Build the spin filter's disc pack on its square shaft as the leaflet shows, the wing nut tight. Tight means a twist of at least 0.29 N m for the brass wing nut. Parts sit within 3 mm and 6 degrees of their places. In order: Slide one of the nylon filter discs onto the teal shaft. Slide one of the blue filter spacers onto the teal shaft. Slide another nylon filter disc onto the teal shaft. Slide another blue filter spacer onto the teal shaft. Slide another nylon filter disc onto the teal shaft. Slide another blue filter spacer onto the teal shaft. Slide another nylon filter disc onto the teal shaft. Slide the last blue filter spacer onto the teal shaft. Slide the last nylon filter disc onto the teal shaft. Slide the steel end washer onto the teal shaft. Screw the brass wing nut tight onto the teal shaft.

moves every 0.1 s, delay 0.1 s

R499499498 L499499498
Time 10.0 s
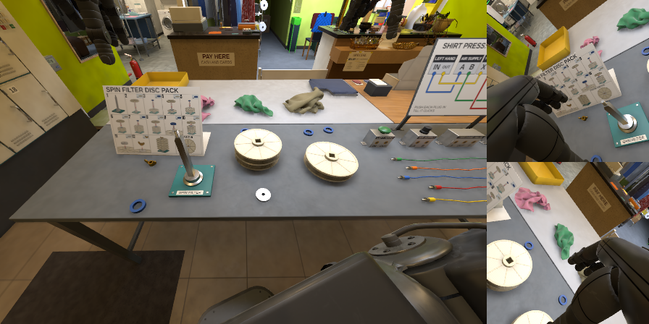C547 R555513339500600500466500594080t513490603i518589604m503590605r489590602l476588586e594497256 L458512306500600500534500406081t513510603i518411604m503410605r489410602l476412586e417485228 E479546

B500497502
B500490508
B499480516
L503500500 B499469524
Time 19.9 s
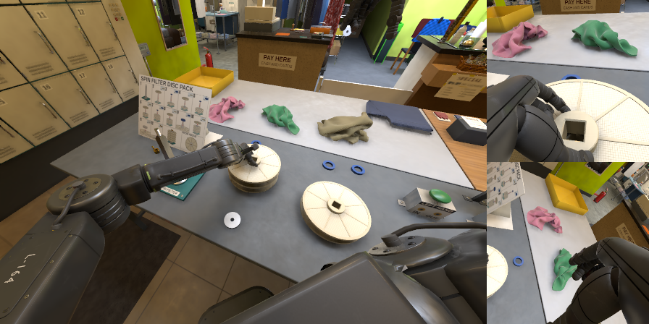C547 R555513339500600500466500594073t513490603i515589604m503562600r490571603l477578590e594497256 L509614356556582510517500401031t514491605i513430605m505463556r492466551l483467546e427571284 E479546

Rm501492480r501486465l504475460
Rm500498493l501496474 Lm500499498r500499498l500499498
Rm500499495r500500496l499502493
Rr500500498l500501498
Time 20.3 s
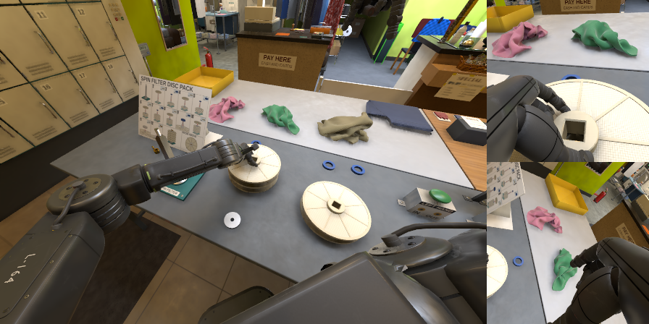C547 R555513339500600500466500594060t513489603i513588604m505537566r491534558l482532553e594497256 L509614356556582510517500401032t514491605i513430605m505463554r492466549l482467545e427571284 E479546

R500501501
R503504506500499502500 Lr499499499l500499499
R506510515501498505500e511515517
R511518525501497508500e519525526
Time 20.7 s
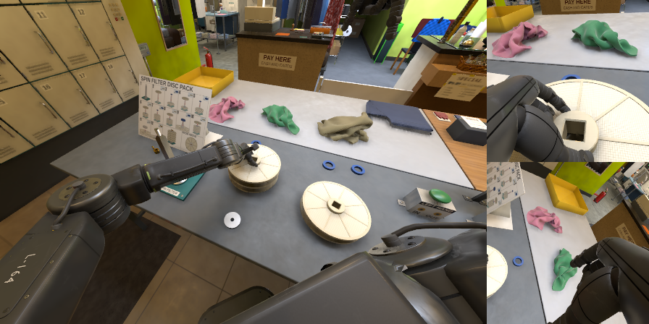C547 R555513340500600500466500594060t513489603i513588604m505536562r491534556l482533551e594497256 L509614356556582510517500401032t514491605i513430605m505462553r492465548l482466543e427571284 E479546

R516527536501497511500e525537535
R522538544502497513500e529549540
R528551550502499516500e531562542
R535565553501502518500e531577540
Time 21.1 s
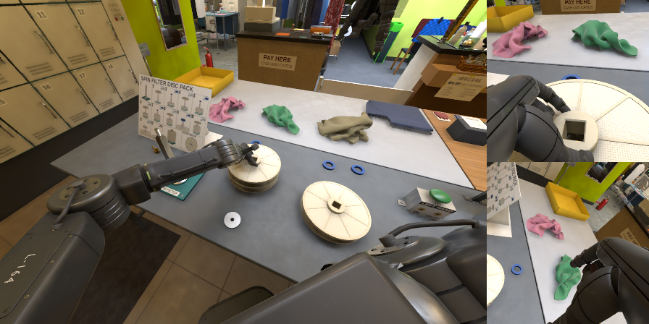C547 R559520350489599501463495593060t513489603i513588604m505536562r491534556l482533551e601507265 L509614356556582510517500401032t514491605i513430605m505462553r491465547l482465543e427571284 E479546

R542580553500505520500e528587536
R549595550499509521500e524597527
R553610542498512520500e519604517
R556622531496516519500e512604505
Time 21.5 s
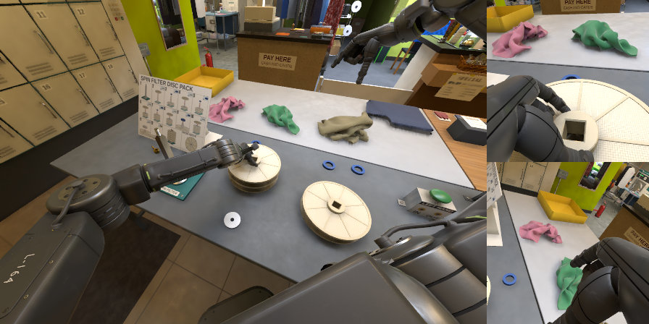C547 R571543367469595502468488594060t513489603i513588604m505536562r491534556l482533551e611532277 L509614356556582510517500401032t514491605i513430605m505462553r491465547l482465543e426571284 E479546

R556630517494518516500e505603494
R554632503493520514500e499596484
R547628490492519511500
R540618480491518509500
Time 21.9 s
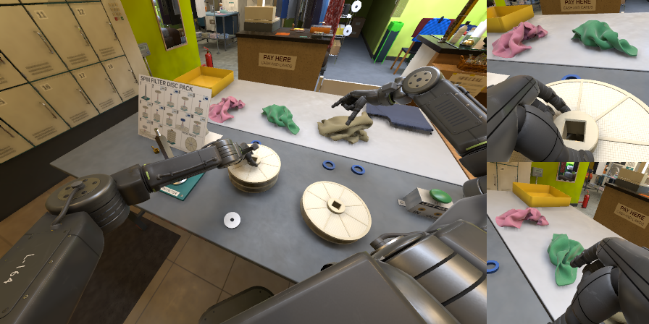C547 R588582375451587504487488598060t513489603i513588604m505536562r491534556l482533551e614564277 L508614356556582510517500401032t514491605i513430605m505462553r491465547l482465543e426571284 E479546

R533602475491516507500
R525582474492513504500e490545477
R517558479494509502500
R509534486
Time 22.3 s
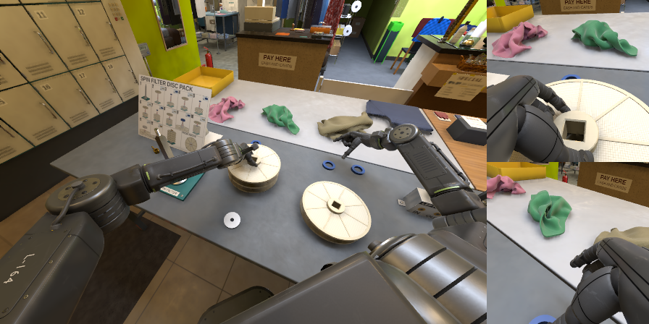C547 R599613369444582506505496600060t513489603i513588604m505536562r491534556l482533551e611585269 L508614356556582510517500401032t514491605i513430605m505462553r491465547l482465543e426571284 E479546

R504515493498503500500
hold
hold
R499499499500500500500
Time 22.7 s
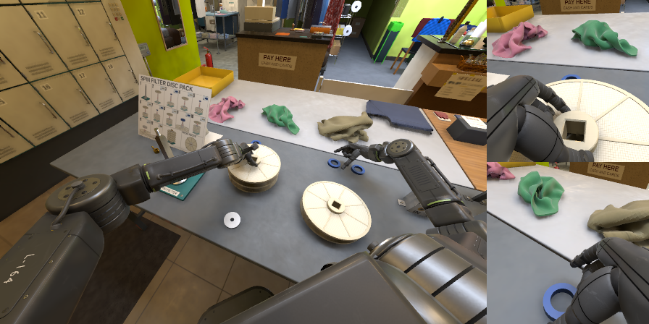C547 R602625365443582506511500599060t513489603i513588604m505536562r491534556l482533551e609590266 L508614356556582510517500401032t514491605i513430605m505462553r491465547l482465543e426571284 E479546

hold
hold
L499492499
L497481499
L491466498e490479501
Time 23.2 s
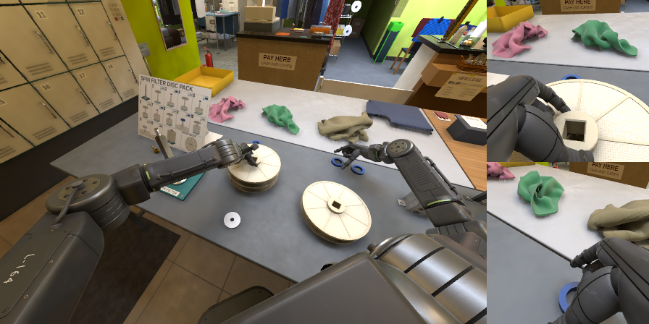C547 R602625365443582506511500599060t513489603i513588604m505536562r491534556l482533551e609590266 L508614356556582510517500401032t514491605i513430605m505462553r491465547l482465543e426571284 E479546

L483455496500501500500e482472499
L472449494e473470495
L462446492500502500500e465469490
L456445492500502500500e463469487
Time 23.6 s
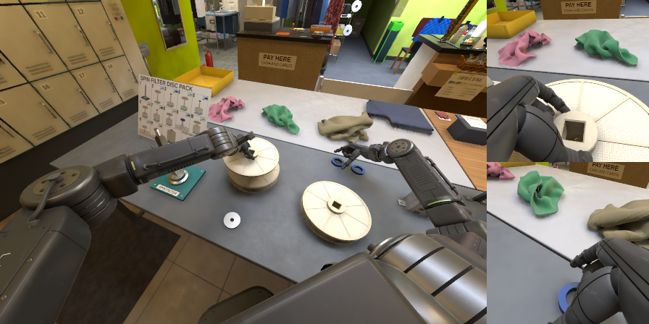C547 R602625365443582506511500599060t513489603i513588604m505536562r491534556l482533551e609590266 L504602356556582509517500401032t513491605i513430605m505462553r491465547l482465543e421564284 E479546

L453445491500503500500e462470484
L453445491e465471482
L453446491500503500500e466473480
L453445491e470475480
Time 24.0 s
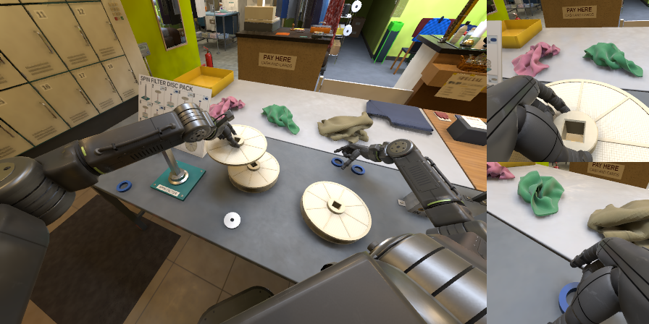C547 R602625365443582506511500599060t513489603i513588604m505536562r491534556l482533551e609590266 L490586354557582508515500401032t512491605i513430605m505462553r491465547l482465543e409555279 E479546

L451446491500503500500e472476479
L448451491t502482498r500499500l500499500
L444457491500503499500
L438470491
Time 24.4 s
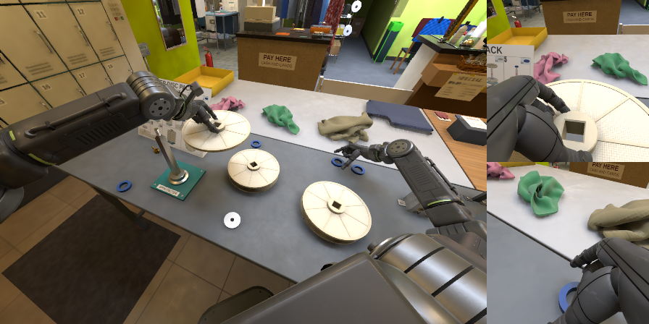C547 R602625365443582506511500599060t513489603i513588604m505536562r491534556l482533551e610590266 L476569352557582507512500401032t512491605i513430605m505462553r491465547l482465543e399547273 E479546

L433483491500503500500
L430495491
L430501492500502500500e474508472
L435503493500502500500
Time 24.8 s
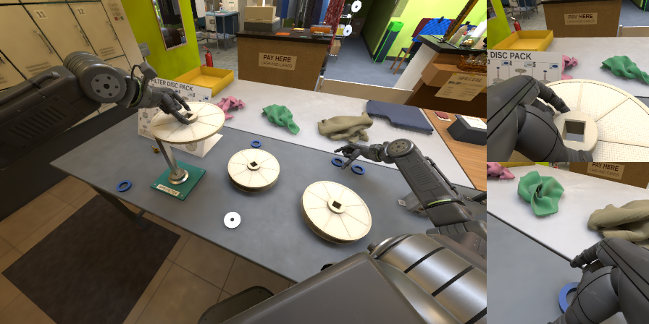C547 R602625365443582506511500599060t513489603i513588604m505536562r491534556l482533551e610589266 L456562350557582505509500400032t513491605i513430605m505462553r491464547l481465543e390547264 E479546

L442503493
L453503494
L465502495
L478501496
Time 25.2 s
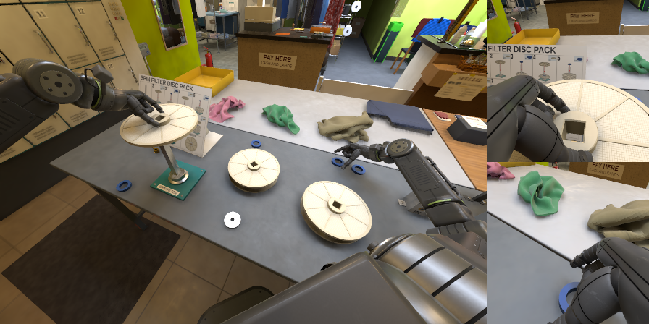C547 R603625365443582506511500599060t513489603i513588604m505536562r491534556l482533551e610589266 L437563348557582504508500400032t513491605i513430605m505462553r491464547l481465543e383549257 E479546

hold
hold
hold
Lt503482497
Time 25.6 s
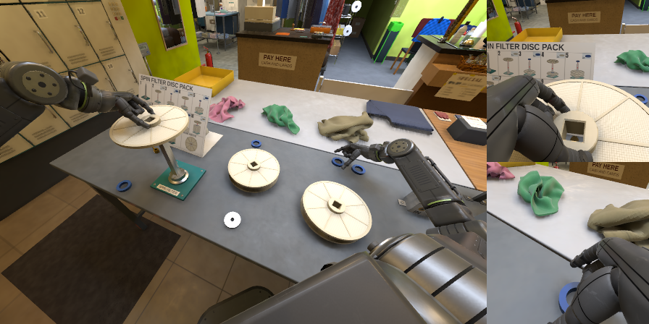C547 R603625365443582506511500599060t513489603i513588604m505536562r491534556l482533551e610589266 L432563348557582504508500400032t513491605i513430605m505462553r491464547l481465543e382550255 E479546

hold
R503498500t500505501i500495501 L500499501
R509498502 L500499505
R516498505t500505501 L501500506
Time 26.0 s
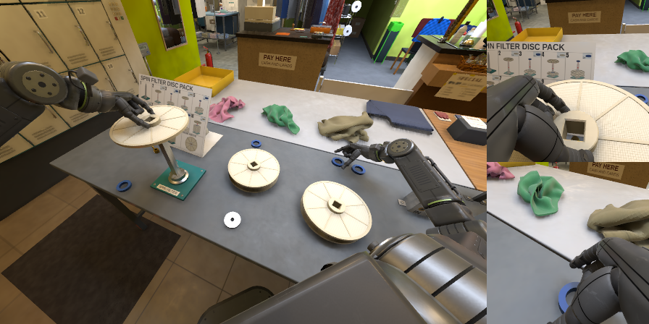C547 R603624365443582506511500599056t513492604i513584605m505536562r491534556l482533551e610589266 L432563348557582504508500400032t514490605i513430605m505462553r491464547l481465543e382550255 E479546

R523499509t500505501i500499500l501500499 L501502505
R525498510t500514502i500492501m500500498r500500498l500500498 L500508502
R524498509t500502500i500503499m500501500r500500499l500500499 L499517499
R519497506501500499500t500510501i500496500m500500499r500500499l500500499 L499523498
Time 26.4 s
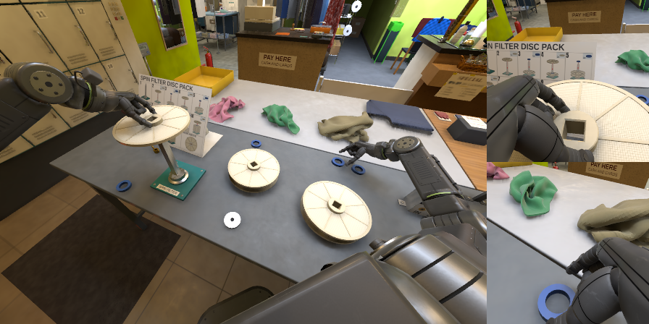C547 R610624368443582506511501599041t513501606i513574608m505536561r491534555l482533550e609588271 L432565350557582504508500400032t514490605i513430605m505462553r491464547l481465543e383551256 E479546

R511498503t500494499i500511498m500500501r500500501l500500501 L499524498
Rt500502500i500504499l501500500 L500523498
Rt500509500i500496500m500500498r500501498l501500498 L500520498t500482498
Rt500519500i500483501r500500497 L500524498
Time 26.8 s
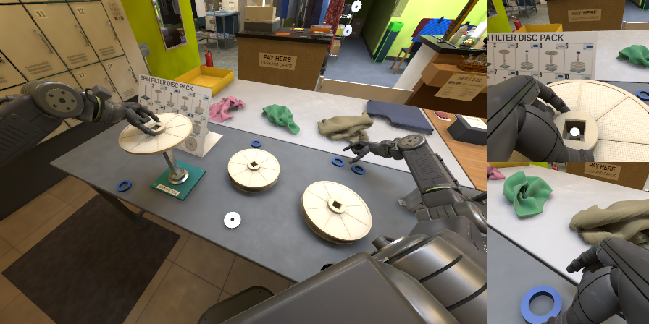C547 R614624369443582506511500599043t513501605i513578607m505537562r491533555l482533550e608586275 L432573350557582504508500400032t514490605i513430605m505462553r491464547l481465543e382554256 E479546

Rt500493499i500505498m500500501r500500501l500499501 L499530498e499512498
Rr500500502l500500501 L499537498e499515497
Rr500500502 L499541498e499516496
Rl500500501 L499543498e500518497
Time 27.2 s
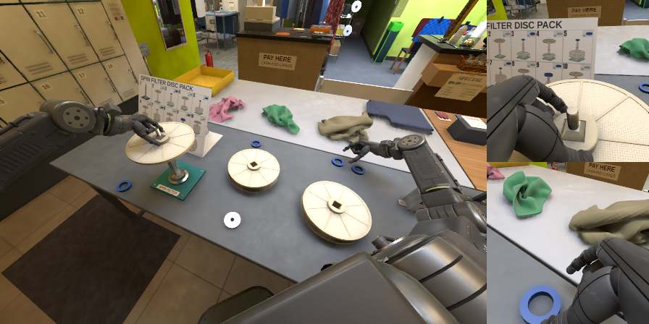C547 R614624370443582506511500599044t513500605i513579606m505537562r492534555l482533549e608586275 L432583350557582504508500400032t513490605i513430605m505462553r491464547l481465543e382558255 E479546

L499543499500499500500e501520497
L499544499e502519499
L499543499
L499543498
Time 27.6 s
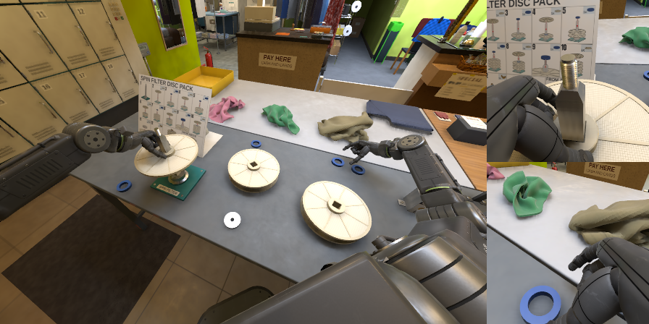C547 R614624370443582506511500599050t513496604i513582605m505537563r492534555l482533550e608586275 L432595350557582505508500400032t513491605i513430605m505462553r491464547l481465543e382564254 E479546

L499543498
L499541498
L499537498
L499529499
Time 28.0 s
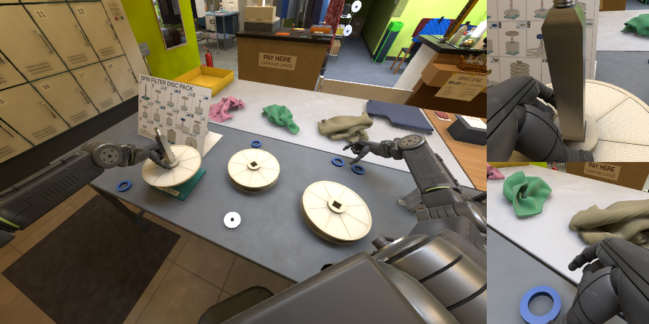C547 R614624370443582507511500599050t513496604i513582605m505537563r492534555l482533550e608586275 L432610350557582504508500400032t513491605i513430605m505462553r491464547l481465543e383570254 E479546

L499521499
L500514499
L500509498
L499505498
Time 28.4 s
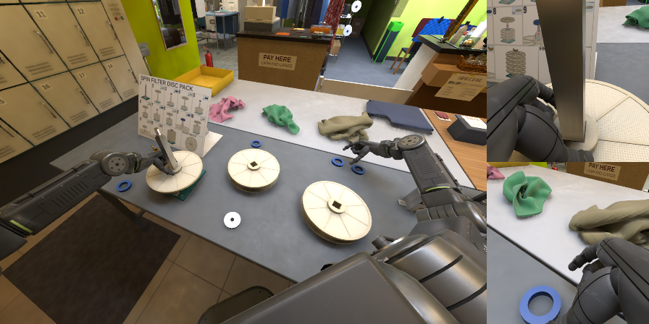C547 R614624370443582506511500599050t513496604i513582605m505537563r492534555l482533550e608586275 L432617350557582505508500400032t513491605i513430605m505462553r491464547l481465543e384575254 E479546

L499502499
hold
hold
hold
hold
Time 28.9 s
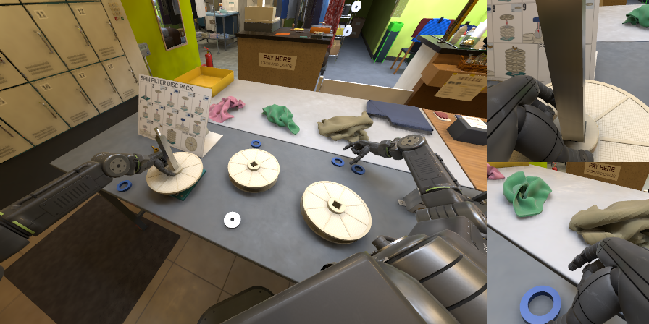C547 R614624370443582507511500599050t513496604i513582605m505537563r492534555l482533550e608586275 L432618350557582505508500400032t513491605i513430605m505462553r491464547l481465543e384575254 E479546

hold
R499498498
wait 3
R494504499t500503500i500496500
R489509499t500505500i500493500
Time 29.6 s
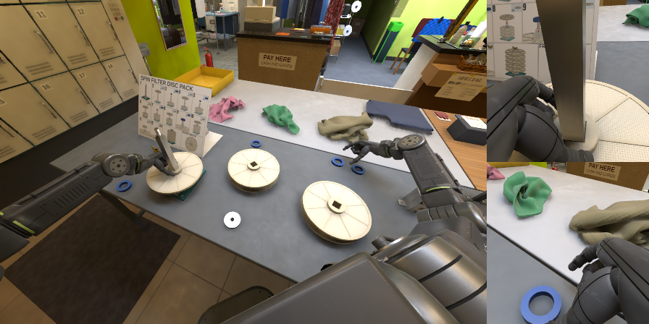C547 R614624370443582507511500599050t513496604i513582605m505537563r492534555l482533550e608586275 L432618350557582505508500400032t513491605i513431605m505462553r491464547l481465543e384575254 E479546

R483516499t500505500
R481520499t500505500i500494500
R484520499t500505500i500493500
R489517499
